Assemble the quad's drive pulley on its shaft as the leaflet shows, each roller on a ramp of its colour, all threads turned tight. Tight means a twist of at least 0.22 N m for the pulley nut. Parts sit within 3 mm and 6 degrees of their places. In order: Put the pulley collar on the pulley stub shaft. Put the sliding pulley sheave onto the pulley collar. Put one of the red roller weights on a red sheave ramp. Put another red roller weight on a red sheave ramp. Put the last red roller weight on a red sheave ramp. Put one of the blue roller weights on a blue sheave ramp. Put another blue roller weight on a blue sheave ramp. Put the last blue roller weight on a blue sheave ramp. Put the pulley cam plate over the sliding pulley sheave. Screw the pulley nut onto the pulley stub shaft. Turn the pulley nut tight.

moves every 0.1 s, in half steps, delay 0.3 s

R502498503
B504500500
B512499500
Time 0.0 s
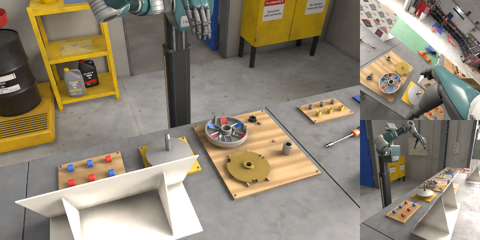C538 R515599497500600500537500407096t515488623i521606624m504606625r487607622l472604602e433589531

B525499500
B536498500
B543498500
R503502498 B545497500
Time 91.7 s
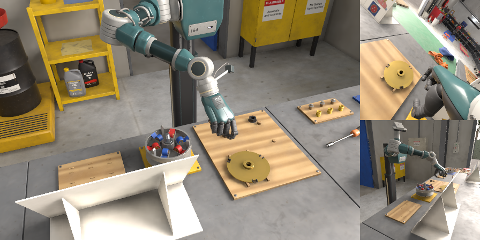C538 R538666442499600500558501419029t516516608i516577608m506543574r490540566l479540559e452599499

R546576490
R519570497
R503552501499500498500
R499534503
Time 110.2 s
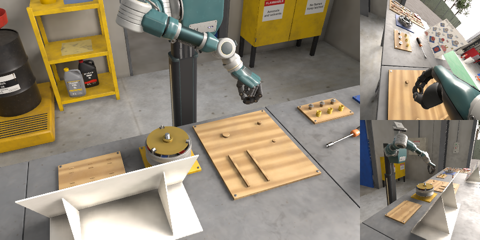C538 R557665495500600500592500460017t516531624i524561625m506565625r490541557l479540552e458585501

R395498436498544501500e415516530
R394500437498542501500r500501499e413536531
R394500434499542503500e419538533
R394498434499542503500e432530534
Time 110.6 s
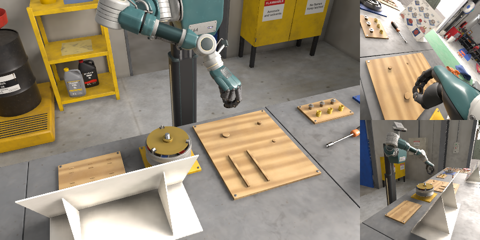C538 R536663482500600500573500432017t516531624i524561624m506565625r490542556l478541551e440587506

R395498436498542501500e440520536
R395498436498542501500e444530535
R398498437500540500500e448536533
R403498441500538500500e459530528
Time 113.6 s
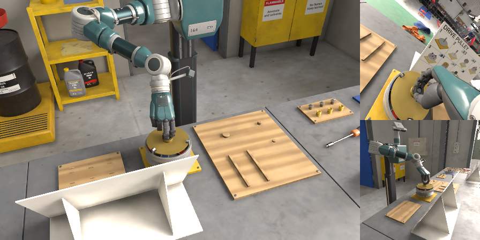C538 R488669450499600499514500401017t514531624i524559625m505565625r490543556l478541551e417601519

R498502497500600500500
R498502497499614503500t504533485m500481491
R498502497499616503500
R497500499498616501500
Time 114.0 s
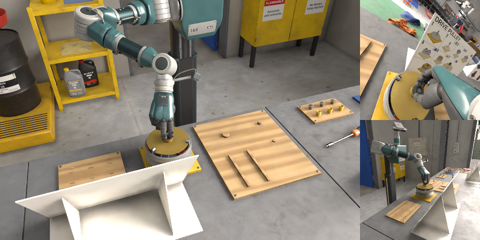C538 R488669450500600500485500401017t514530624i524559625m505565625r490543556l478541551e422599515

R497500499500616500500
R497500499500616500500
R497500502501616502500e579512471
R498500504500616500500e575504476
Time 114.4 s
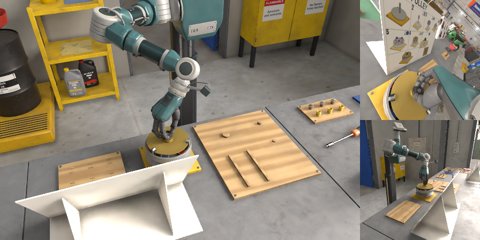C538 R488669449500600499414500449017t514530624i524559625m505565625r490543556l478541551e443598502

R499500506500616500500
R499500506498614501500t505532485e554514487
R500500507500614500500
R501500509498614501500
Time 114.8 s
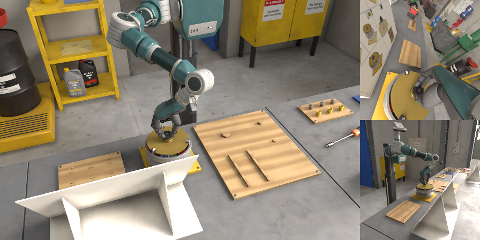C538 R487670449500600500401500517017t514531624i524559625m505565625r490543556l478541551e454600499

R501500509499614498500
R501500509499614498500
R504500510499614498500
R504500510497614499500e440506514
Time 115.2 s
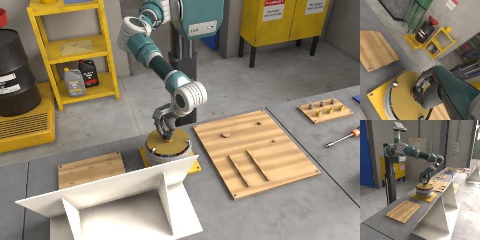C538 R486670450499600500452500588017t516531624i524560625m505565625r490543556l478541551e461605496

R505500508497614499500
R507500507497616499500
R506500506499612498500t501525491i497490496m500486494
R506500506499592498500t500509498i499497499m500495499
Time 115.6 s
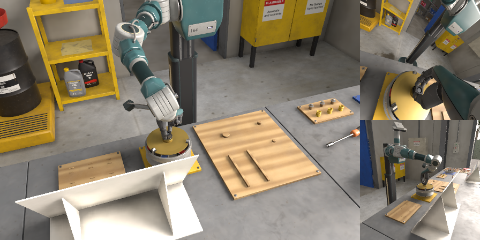C538 R486670450499600500520500598017t517530624i524560625m505564625r490543556l478541551e454607498

R508500505499568498500t500499500i500501500m500501500
R507500503497538499500i501502500m500502500
Rt500500499i500503500m500503500
Rt500500499i500503500m500503500
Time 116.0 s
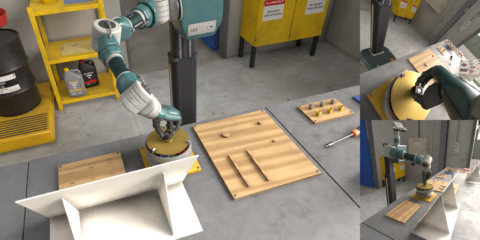C538 R486670451499600500581500558018t517529624i524560625m505564625r490543556l478541551e435607505

Rt500497499i500507500m500506500r500499501l500499501
Rt498494500i500509501m501507501r500499502
R500498504500500500500i500508500m501505500r500498506l500499504
Ri499505500m501502500r500499504
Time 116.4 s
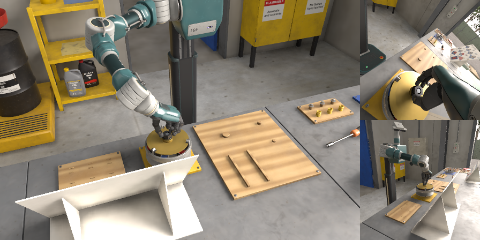C538 R487670451499600500590501544025t517525624i524563625m505567625r490543556l478541551e431606508

Rt499500500r500499507l501499506
Rr500499505
Rl501499504
hold
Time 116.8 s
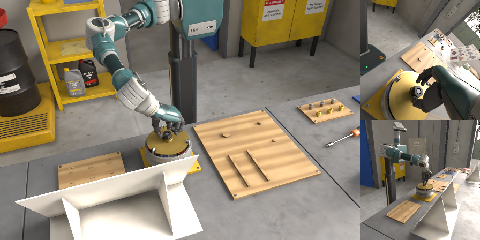C538 R487670451500600500590500544038t515519624i524572625m506573625r490541561l478540554e431606508

Rr500500501
R499498503500496500500
R497498499500478500500
R497498495500454500500
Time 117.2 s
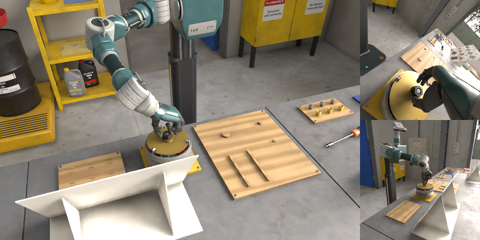C538 R487670451500600500590500544038t515520624i524573625m506573625r490540566l479539559e431606508

R500498496500422500500
R503498501501400502500
R505498504501388502500
R505496504501386502500
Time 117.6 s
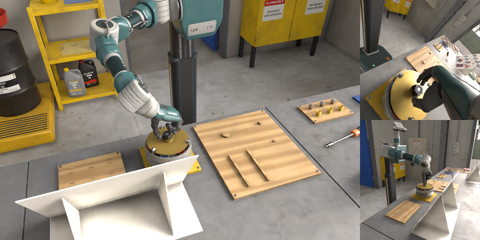C538 R486670450500600500579500562038t515520624i523573625m506573625r490540566l479539559e435607505

R502498506501384502500
R500498504501384502500
R500498504501384502500
R502498503499386503500
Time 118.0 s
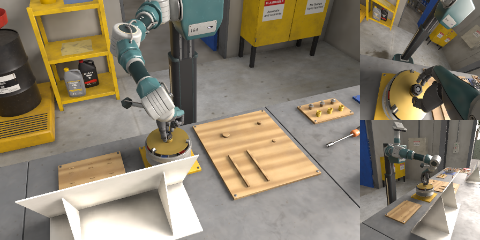C538 R487670450500600500514500599038t515520624i523573625m506573625r490540566l479539559e454608498

R502498503499386503500e500464504
R502498503501386502500
R502498503501386502500
R502498503500386500500
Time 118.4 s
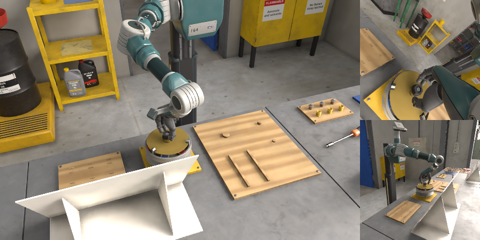C538 R487670450500600499431500572038t515520624i523573625m506573625r490540566l479539559e460603497

R500500504502386499500
R500498504502386499500
R500500504500386500500
R500498504500386500500
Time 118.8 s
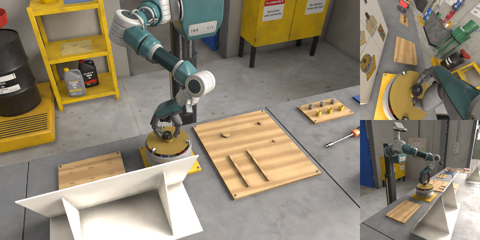C538 R487670450500600499401500511038t515520624i523573625m506573625r490540566l479539559e455598499

R502500506500386500500
R500498504500390500500t500502500i500499500m500498500e407518547
R500500504500410500500t500504500i500496500m500496500
R499498503500434500500
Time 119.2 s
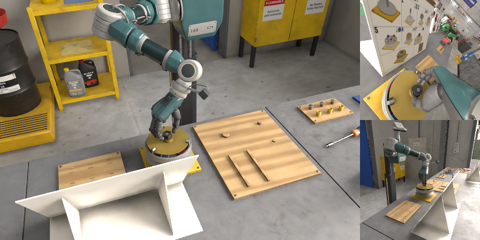C538 R487670450500600500430500429038t515520624i523573625m506573625r490540566l479539559e436594506

R502498503499464498500t500503500i500497500m500496500
R501498502499486498500t500503500i500497500m500496500
Ri500497500m500496500
Rt500503500i500497500m500501500
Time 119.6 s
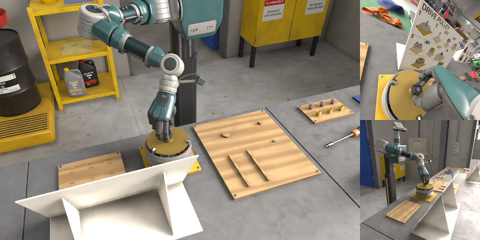C538 R487670450499600500471499404030t515524624i523569625m506569625r490540566l479539559e426597512

Rt500503500i500496500
R502498503500504500500i500501500
R502498503500522500500t500499500
R502500503500546500500t501511497i499494498m500493498r500500499l500500499
R503500501500578500500t502525491i498486496m499487495r500500497l500500498
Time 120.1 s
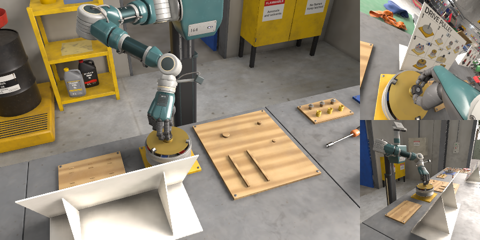C538 R487670450500600499473499404026t515527624i524567625m506568625r490540566l479539559e424597514

R503498501500600500500t503530488i498484495m499484494l501500497e583492452
R502498499499612503500t505532487i498484495r500500497
R502498499499616503500t507531487r500500497l501501497
R502496499498616501500t508532486i498484495m500487495r500500497
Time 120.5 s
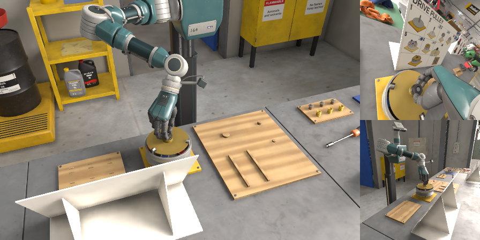C538 R487670450500600500446500416021t514529623i523565625m506565624r490540565l479539558e430597509

R502498499498616501500r500500497l500500498
R500498500498616501500i497483494m500486494r500500497l500500498e570518477
R500498500498616501500e565512483
R498496501497616499500
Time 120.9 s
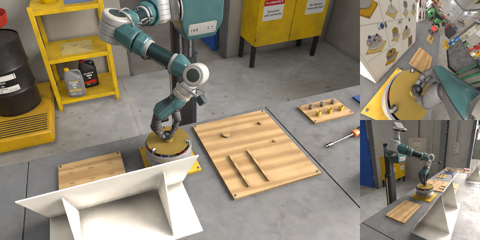C538 R487670450500600500402500478019t512531623i524565625m505565624r490540561l479540555e447598501

R498496501497616499500t509531486r500501498l500501499
R497498502499614498500
R497498502500614500500
R497498502498616501500i497482493r499501499l500501499
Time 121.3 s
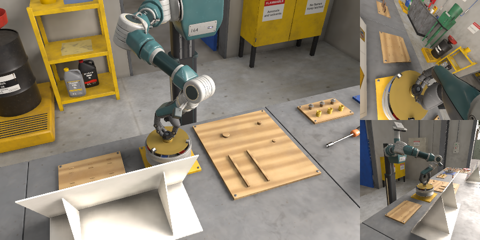C538 R487670450499600499422500563019t513531623i524565625m505564624r491540558l479540553e461603497

R497498502498616501500
R495498503497616499500e444510512
R496498505497616499500r500501499
R496498505497616499500
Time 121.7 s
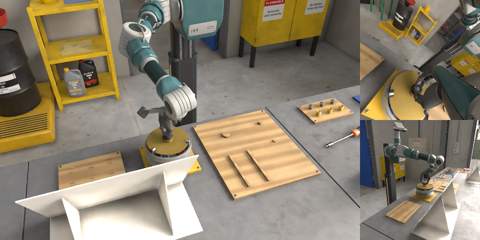C538 R487670450499600500480500598019t514531623i524565625m505564624r490541557l479541552e461608496

R496498505499614498500t505525491i498486496m500491497
R496498505499596498500t501509498i499495499m500497499
R496498505499570498500t500499500i500501500m500501500r500499500
R499498506499538498500t501499500i500501500m500501500
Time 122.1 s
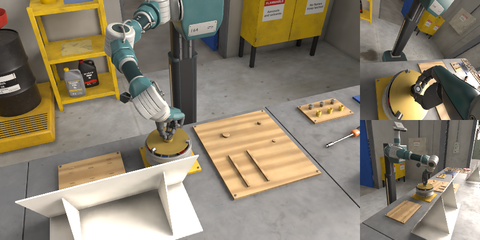C538 R487670450499600500556501583019t515531623i523565625m505564624r490542556l478541551e446609500

R499498503500516500500t502498500i500502500m500501500
Ri500502500m500502500
Rt501494500i500506500m500506500r500500502l500499501
Rt501492500i500506500m501508500r500499504l501498503
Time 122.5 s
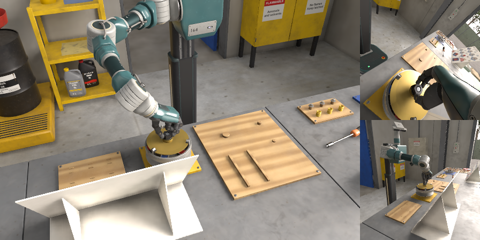C538 R486670450500600500590500544023t513528624i523567625m505566625r490541556l478541551e431608507

Ri500503500m501505500r500499503l500498505
Rt500497500r500499506
hold
Rt500500501m501500501r500500504l501500502
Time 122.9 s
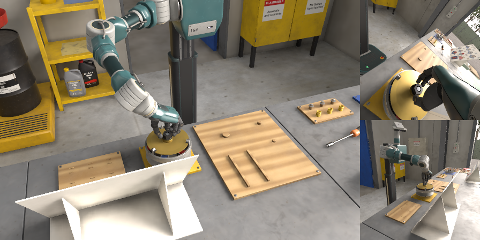C538 R486670450499600500590500544036t515522624i523573625m505573625r490541559l479540553e431608507

Rr500500502
Rr500500502l501500502
R502498503498488501500l500500502
R505498504500466500500
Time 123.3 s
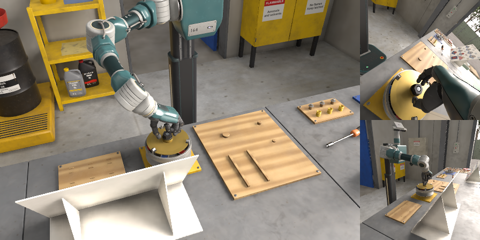C538 R486670450499600500590500544038t515520624i523573625m506574625r490540564l479539557e431608507

R507498503500436500500
R504500502500406500500
R502500503500388500500
R503498505501382502500
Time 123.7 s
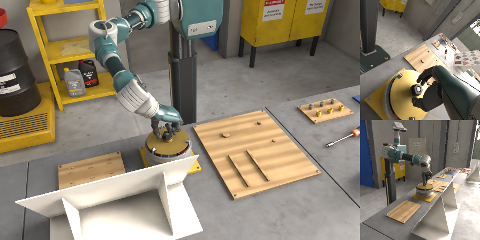C538 R487670450500600500578500563038t515520625i523573625m506573626r490540566l479539559e437609504

R503498505501380502500
R502498503501380502500
R500498504501380502500e550472492
R500496504499380503500e528456496
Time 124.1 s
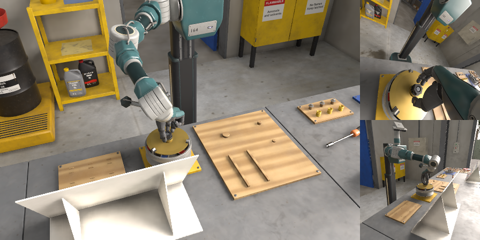C538 R487670450500600499510501600038t515520625i523573625m506573626r490540566l479539559e456609497

R500496504499380503500
R502498503501380502500
R499500503501382502500
R499498503501382502500e460460516
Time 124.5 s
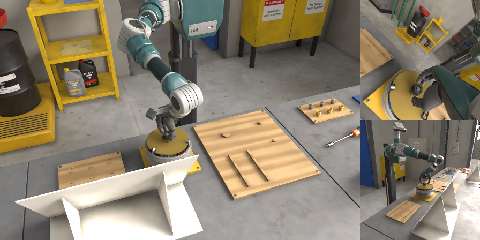C538 R487670450500600499433500574038t515520625i523573625m506573626r490540566l479539559e461602497

R500498504502382499500e445472518
R502498506502382499500
R500500504502382499500
R500500504500382500500
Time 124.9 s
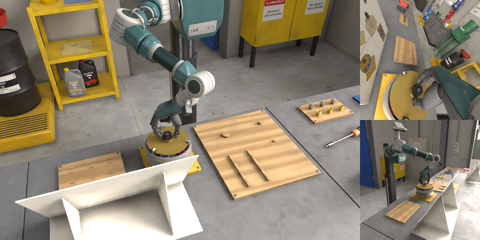C538 R487670450499600499401499511038t515520625i523573625m506573626r490540566l479539559e456597499

R500498504500382500500e403512545
R502500506500382500500e392534554
R500500504500382500500
R499500503501382497500
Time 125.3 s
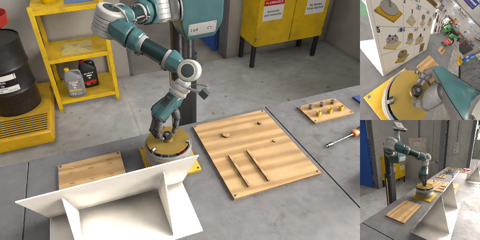C538 R487670450500600500425500434038t515520625i523573625m506573626r490540566l479539559e440593505

R501496502501394497500t500506500i500496500m500494500
R501498502499416498500
R500498500499446498500i500496500m500494500
R500498500499476498500t500505500i500496500m500499499
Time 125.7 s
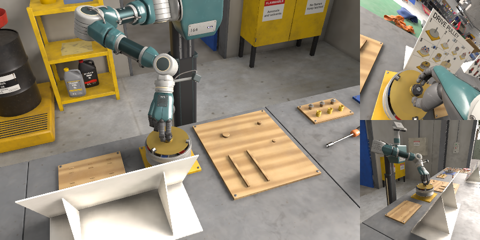C538 R487670451499600501506501400036t515521625i523572625m506572626r490540566l479539559e418600518

Rt500505500i500496500
Rt500505500i500495500
Rt500506498i500498499m500497499
Rt502517494i499492497m499491497r500501498l500500498
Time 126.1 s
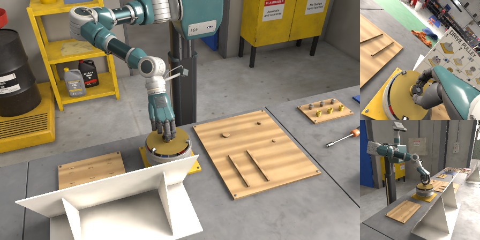C538 R487670450499600499530500405026t515527625i523568625m506568625r490540566l479539559e414601521

R499500503500512500500t503528489i498486495m499486495r500500497l501500497
R499498503500534500500t503530487i498485495m499485494
R501498502500564500500t503530488i498485495m500486495r500500497l501501497e532484472
R500498500500594500500m500485495r500500497
R500498500499612503500t502530487i497485495m500485494l500500498
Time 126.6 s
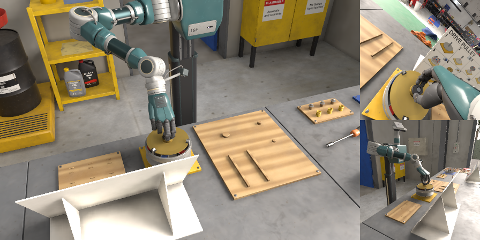C538 R487670450500600499525500403021t516530624i524566625m506566624r490540564l479539557e415601520

R500498500499620503500t502532486i497484495m499484494r500500497l500500498
R500498500498620501500t502533485l500500498
R498498501498620501500r500501497l500501498e593498448
R499498503500620500500
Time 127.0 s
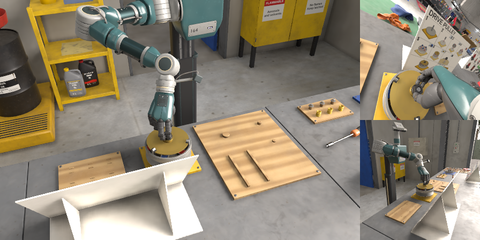C538 R487670450500600500461500408019t517531624i524565624m506566625r490540561l479540554e429598510

R499498503500620500500
R499498503500620500500t501533485m501485493r499501499l500501499e579522468
R499498503501620502500e579510476
R500498504501618502500e572504483
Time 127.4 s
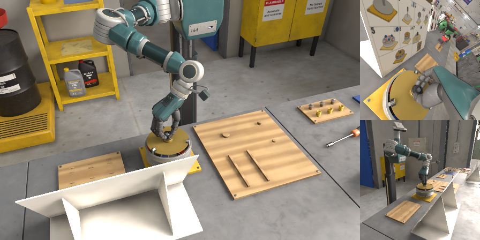C538 R487670450500600499406500467019t517531624i524564625m505565625r491541557l479541552e446599501

R500498504498618501500r500501499e558510487
R500498504497618499500
R500498504497618499500
R502498506500618500500
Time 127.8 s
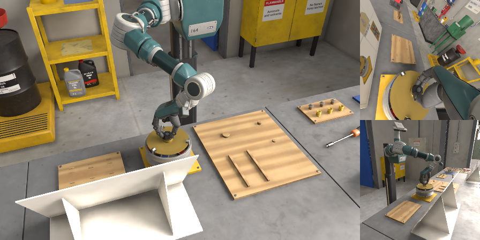C538 R487670450499600500412499548019t516531624i524564625m507566625r490542557l478542551e460601497

R502498506500618500500
R502498506497618499500
R502498506497618499500
R502498503497620499500e415500526
